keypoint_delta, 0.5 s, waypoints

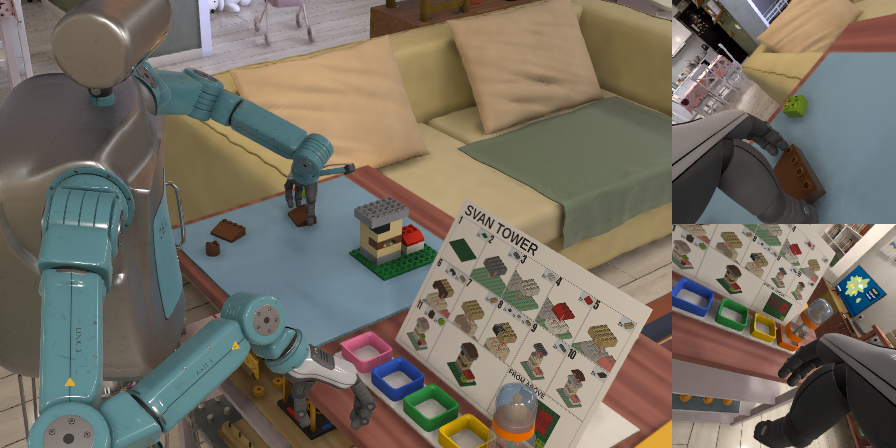R -3 905 998, 0 100 0, 100 0 8, 57, tips 15 10 124, 21 83 125, 4 83 125. L -71 1022 1823, 0 100 0, 40 0 -92, 74, tips 15 -3 125, 21 -90 125, 4 -95 125. Base. Camera 1852, 0 50 87, 100 -1 0

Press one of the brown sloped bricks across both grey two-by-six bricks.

R500500499495501501504501501t500499500i500500500m500500500 L500504500489500526511500474t501483499i500513499m500510499 B500500500
